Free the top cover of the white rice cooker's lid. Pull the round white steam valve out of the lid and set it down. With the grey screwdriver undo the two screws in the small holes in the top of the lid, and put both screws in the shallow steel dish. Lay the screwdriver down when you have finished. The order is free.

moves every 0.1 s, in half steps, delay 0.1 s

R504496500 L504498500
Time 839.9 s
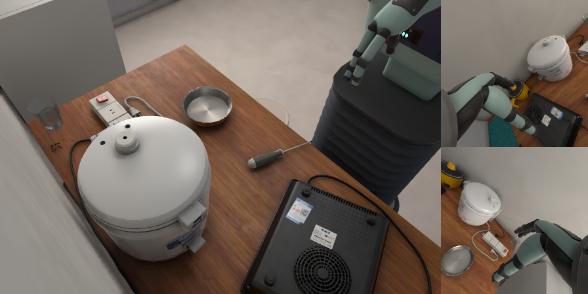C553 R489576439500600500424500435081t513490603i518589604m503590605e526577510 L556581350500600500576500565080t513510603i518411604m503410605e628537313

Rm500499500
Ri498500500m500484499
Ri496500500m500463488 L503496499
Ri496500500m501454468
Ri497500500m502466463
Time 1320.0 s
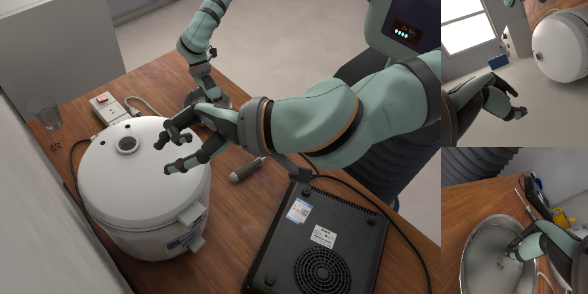C553 R493688424489599492559500419000t512530605i514544606m505538552e520616500 L483588312419547464541500409015t513480604i513441605m505463562e595554328

Rt500491500i499512499m500499507
Ri500505499
Ri500499500m500501504
Rm500500502
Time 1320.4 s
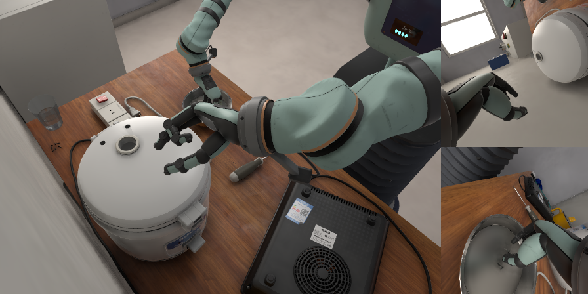C553 R493688424489599492559500419015t512520604i512560605m505536560e520616500 L483588312419547464541500409015t513480604i513441605m505463562e595554328

Ri500499500m500500502
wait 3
R503494499
R503490499
R502482501
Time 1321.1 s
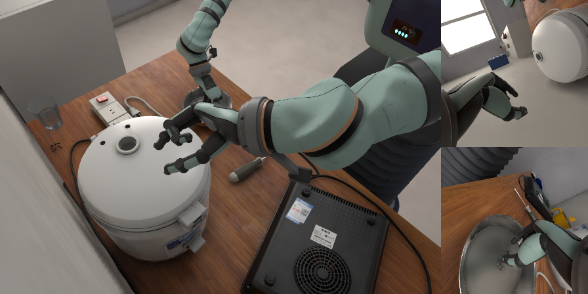C553 R493687424489599492559500419015t512520605i512559605m505536562e520616500 L483588312419547464541500409015t513480604i513441605m505463562e595554328

R502470501
R503458499
R503448499
R502448501
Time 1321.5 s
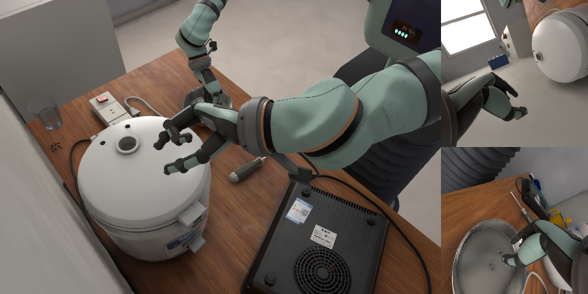C553 R493680424489599492559500419015t512520605i513559605m505536562e520612501 L483588312419547464541500409015t513480604i513441605m505463562e595554328

R502456501
R503470499
R504486500
hold
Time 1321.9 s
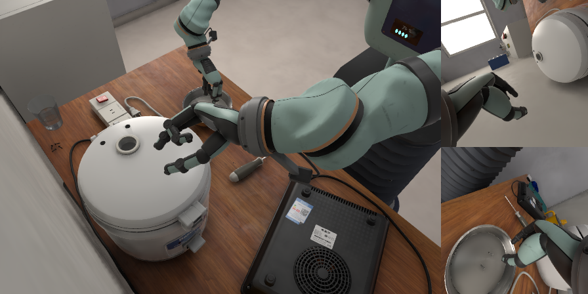C553 R493673424489599492559500419015t512520605i513559605m505536562e519606502 L483588312419547464541500409015t513480604i513441605m505463562e595554328

hold
R512476499t500497500i500503500
R525452499t500492500i500508500
R536432500t500487500i500512500
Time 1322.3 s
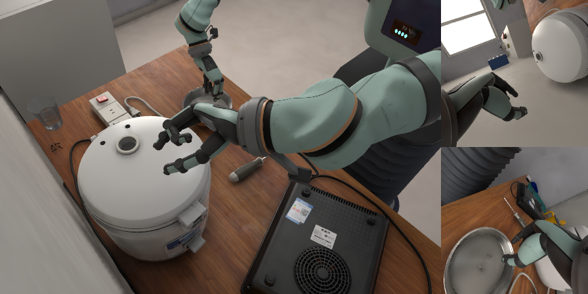C553 R494669424489599492559500419018t512518605i513561605m505536562e519604503 L483588312419547464541500409015t513480604i513441605m505463562e595554328

R540422499i500510500
R537430498
R530446499
R516470499
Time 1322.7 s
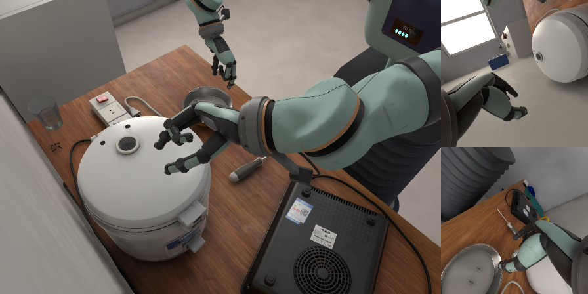C553 R502655423488599492559501419035t512507605i512572605m505536562e521591506 L483588312419547464541500409015t513480604i513441605m505463562e595554328

hold
hold
hold
hold
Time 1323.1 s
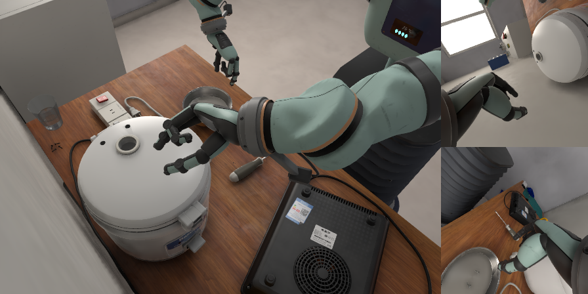C553 R503653423489599492559500419035t512506605i512572605m505536562e522588507 L483588312419547464541500409015t513480604i513441605m505463562e595554328

hold
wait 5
R504496502
hold
hold
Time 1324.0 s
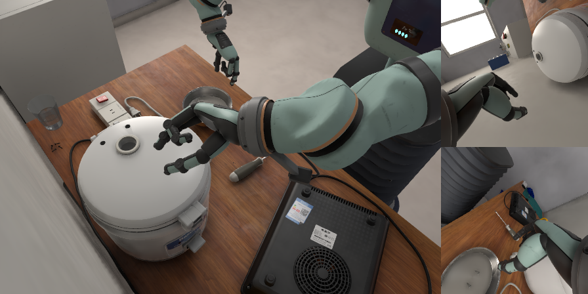C553 R503653423489599492559500419035t512506605i512572605m505536562e522588507 L483588312419547464541500409015t513480604i513441605m505463562e595554328

hold
hold
hold
hold
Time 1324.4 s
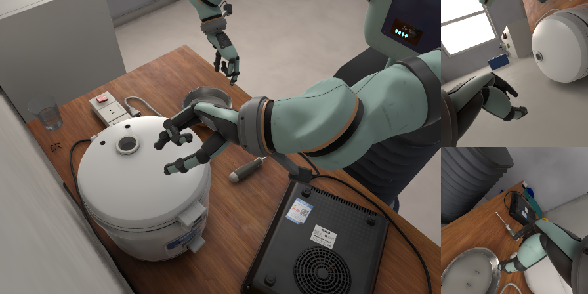C553 R503653423489599492559500419035t512506605i512572605m505536562e522587507 L483588312419547464541500409015t513480604i513441605m505463562e595554328

done
